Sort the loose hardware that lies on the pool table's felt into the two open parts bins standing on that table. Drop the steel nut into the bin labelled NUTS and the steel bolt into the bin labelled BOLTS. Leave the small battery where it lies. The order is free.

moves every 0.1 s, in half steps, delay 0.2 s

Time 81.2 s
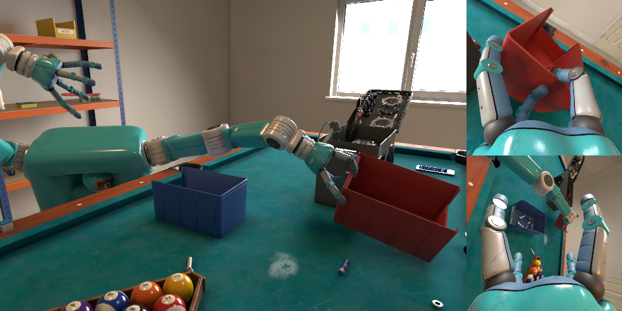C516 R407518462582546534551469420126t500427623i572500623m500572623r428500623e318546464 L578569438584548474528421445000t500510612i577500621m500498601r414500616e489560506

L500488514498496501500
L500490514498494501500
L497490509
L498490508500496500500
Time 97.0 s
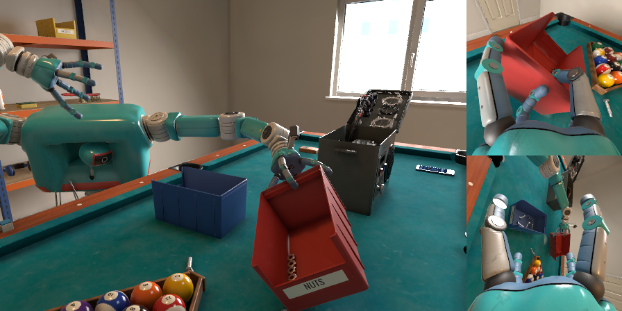C516 R407517462582545535551469420126t500427623i572500623m500572623r428500623e309540461 L539567413511534407440428466000t500509612i576500621m500499601r412500615e501551528

L499486503
R498496504
hold
hold
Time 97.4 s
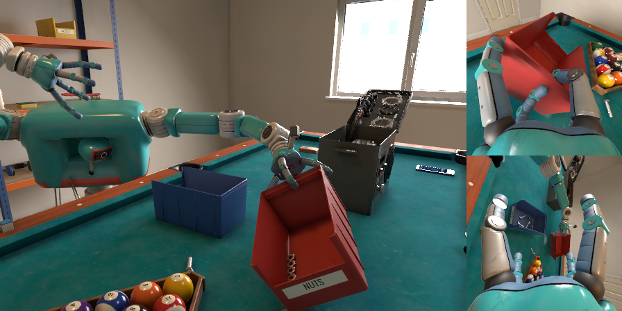C516 R407518462582545535551469420126t500427623i572500623m500572623r428500623e309539461 L539567413512534407440428466000t500509612i576500621m500499601r412500614e500551528

L498490504
hold
L496492501497498502500
L491490497497494507500
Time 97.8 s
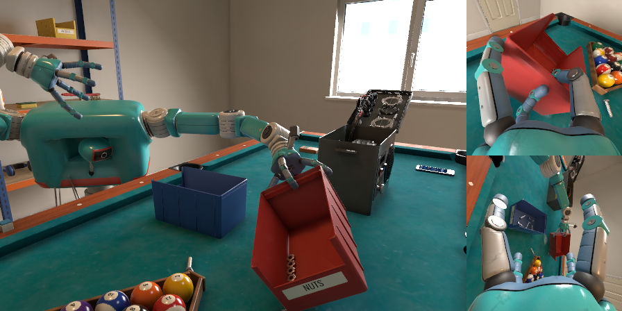C516 R407518462582545535551469420126t500427623i572500623m500572623r428500623e309539461 L539567413512534407440428466000t500509612i576500621m500499601r412500614e500551528

L483488492497490509500
L476488490497484514500
R499496503 L471488486497482517500
L470484484496480519500
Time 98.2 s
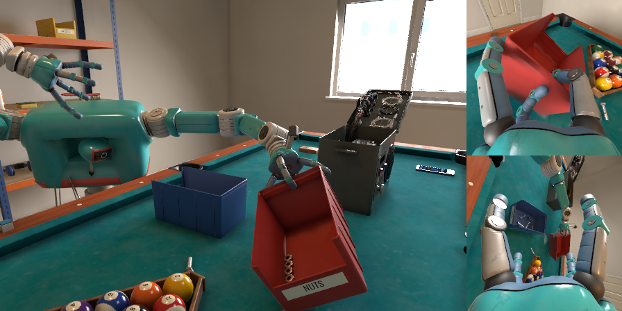C516 R407518462582545535551469420126t500427623i572500623m500572623r428500623e309539461 L536567412515535407446425463000t500509612i576500621m500499601r412500614e500546528

L469486483497478521500
L467486484497478521500
L467484484496478522500
L469484483496478522500
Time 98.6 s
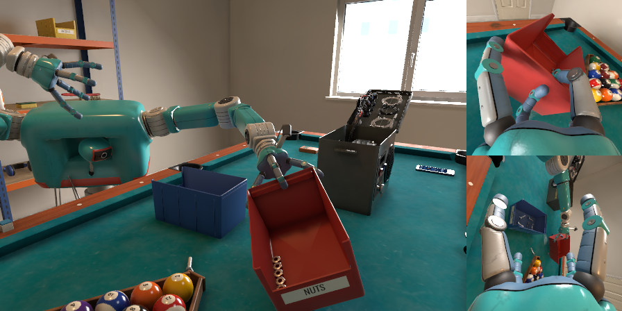C516 R407518462582545535551469420126t500427623i572500623m500572623r428500623e309539461 L530565408524537410463418456000t500509612i576500621m500499601r412500614e496536524

L468484481496478522500
L469484483496476519500
L467486484496476519500
L467486484495478521500
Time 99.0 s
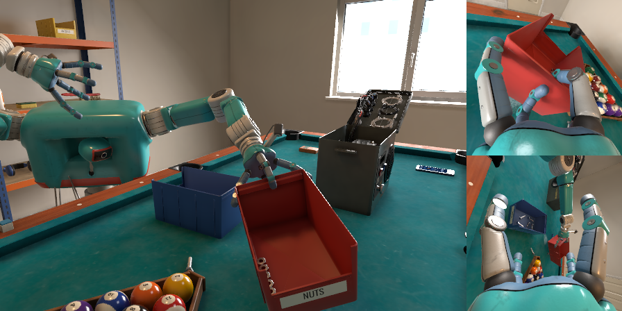C516 R407518462582545535551469420126t500427623i572500623m500572623r428500623e309539461 L523564404531541414484413453000t500509612i576500621m500499600r412500615e492533520

L464488483495478521500
L464490483492476517500
L463490484490476517500
L461492485488476515500
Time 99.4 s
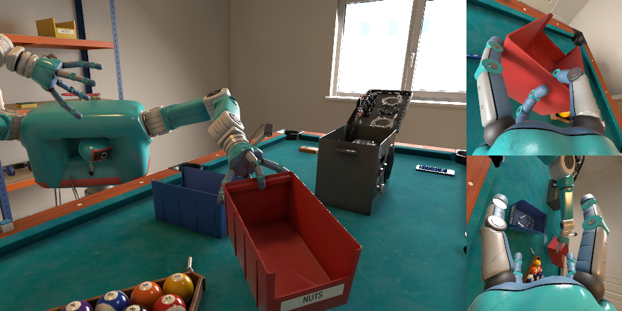C516 R407518462582545535551469420126t500427623i572500623m500572623r428500623e309539461 L515563399541545420508411454000t500509612i576500621m500499600r412500615e488533514

L461492485488476515500
L461494485488476515500e471496469
L461496485490476517500
L461496488491476516500m500501505r506500503
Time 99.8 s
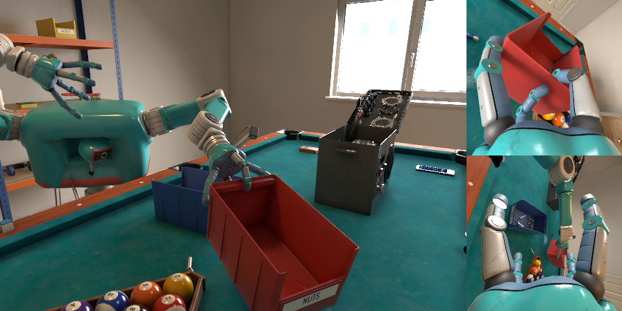C516 R407518462582545535551469420126t500427623i572500623m500572623r428500623e309539461 L508562396548545425524411462000t500509612i577500621m500499600r413500615e483532508

L461500488491476516500
L461498488488476515500
L458498488488478515500
L458500488489478512500
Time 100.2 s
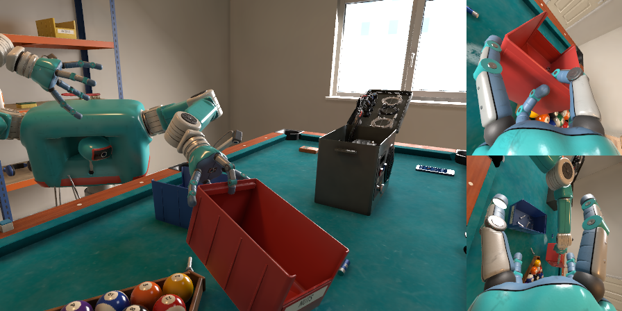C516 R407518462582545535551469420126t500427623i572500623m500572623r428500623e309539461 L500563393555547431541413473000t500509612i578500620m500501599r415500616e476533501

L457502486488478511500
L461502488488480508500
L468502492490484507500
L476502497491488504500
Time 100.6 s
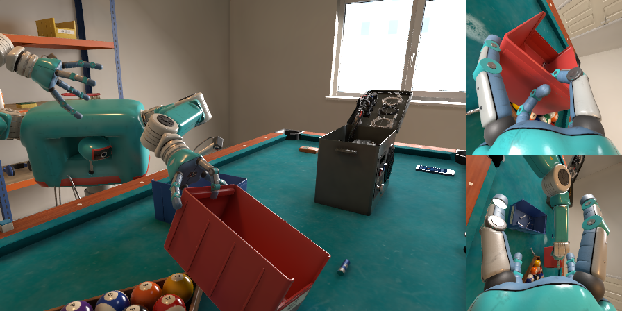C516 R407518462582545535551469420126t500427623i572500623m500572623r428500623e309539461 L491565390561549438553416487000t500509612i579500620m500502598r415500616e467535494

L484500498494492502500
L490498500
L497494502497500499500
hold
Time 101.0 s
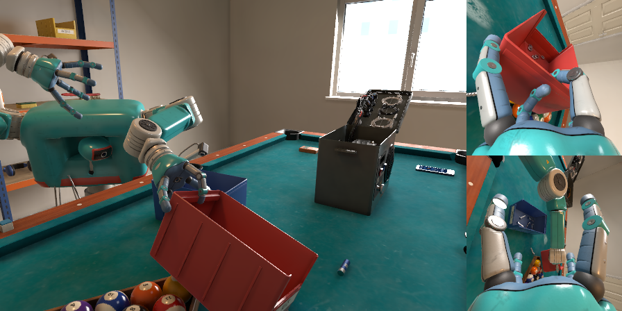C516 R407518462582545535551469420126t500427623i572500623m500572623r428500623e309538461 L486566388565548441557418495000t500509612i579500620m500502599r416500616e463537492

hold
L498488497495502496500
L497486495494504495500
L499492491492506496500
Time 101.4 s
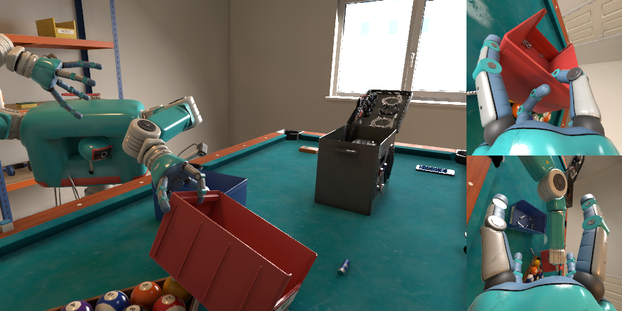C516 R407517462582545535551469420126t500427623i572500623m500572623r428500623e309538461 L486566388564548440557418495000t500509612i579500620m500502599r416500616e463537492

L503500491491506497500
L503506493493504497500
L502506499
L499504503498502497500
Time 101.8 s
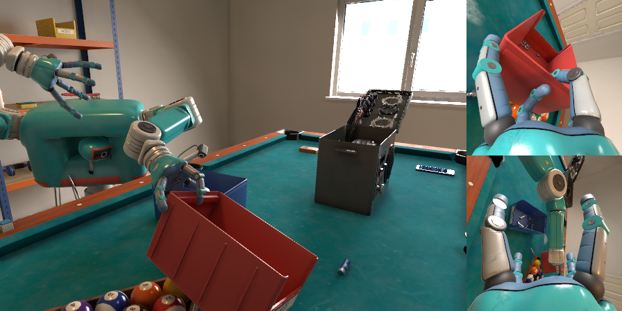C516 R407518462582545535551469420126t500427623i572500623m500572623r428500623e309539461 L486567386563544436555417496000t500509612i579500620m500502599r416500617e463538492

L501506504
L501506504496500498500
L501506504
L501504504
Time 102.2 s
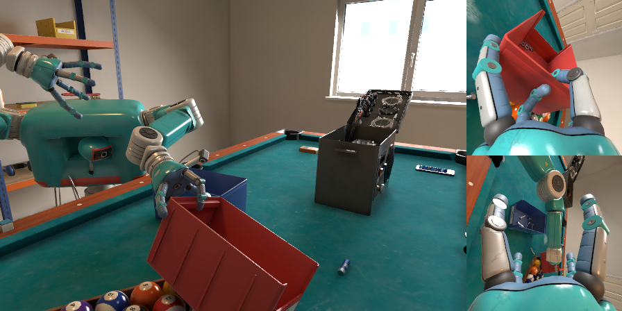C516 R407517462582545535551469420126t500427623i572500623m500572623r428500623e309538461 L487569386562543435554416496000t500509612i579500620m500502599r416500617e464539492

L502502503
L501500502
hold
hold
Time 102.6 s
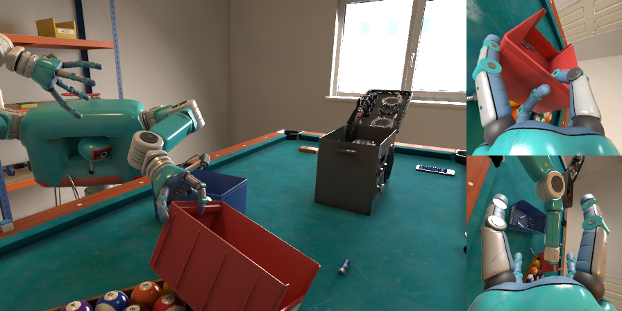C516 R407517462582545535551469420126t500427623i572500623m500572623r428500623e309538461 L487571386563543435554416497000t500509612i579500620m500502599r416500617e465540492

hold
L501494504499500498500
L503492508501500497500
L507492514
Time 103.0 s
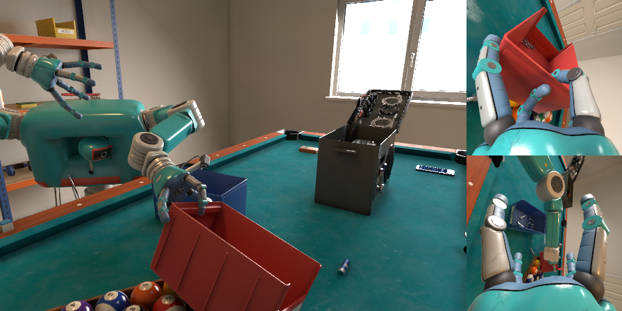C516 R407518462582545535551469420126t500427623i572500623m500572623r428500623e309539461 L487571386563543435554416497000t500509612i579500620m500502599r416500617e465540492

L510494518
L514494524
L518494526
L520494530499498498500
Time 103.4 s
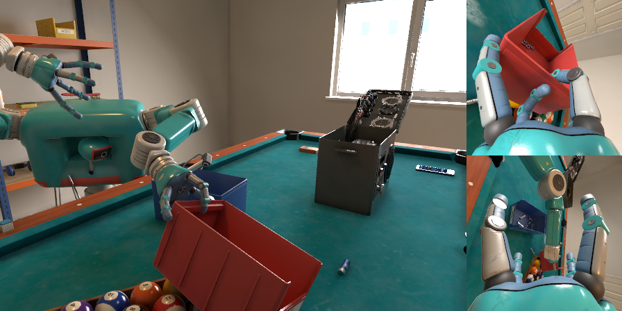C516 R407517462582545535551469420126t500427623i572500623m500572623r428500623e309539461 L489571389563543435553416496000t500509612i579500620m500502599r416500617e469538495

L520496530e525484522
L520496530
L520494533500498500500
L520494533
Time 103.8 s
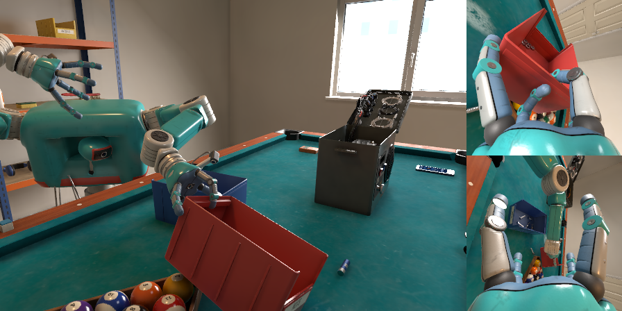C516 R407517462582545535551469420126t500427623i572500623m500572623r428500623e309538461 L493571395563543435553415496000t500509612i579500620m500502599r416500617e475535500

L519494528
L516494523
L512496521
L508496516
